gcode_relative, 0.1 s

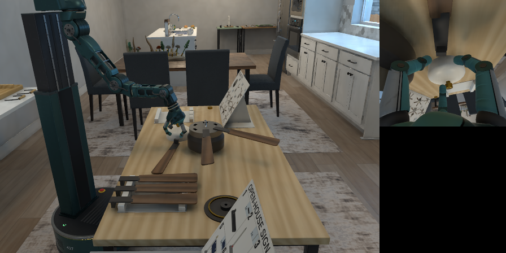R 578 62 75, -16 33 -93, -88 38 28, 76, tips 0 -35 153, 30 17 152, -60 34 154. Base. Camera 1196 -1359 723, -33 87 -37, 94 34 -3

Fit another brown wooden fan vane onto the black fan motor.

G91 G1 X0.0 Y0.0 Z0.0 A0.0 B0.0 C0.0 S79.4
M100 (middle) -2.1 0.8 -0.1
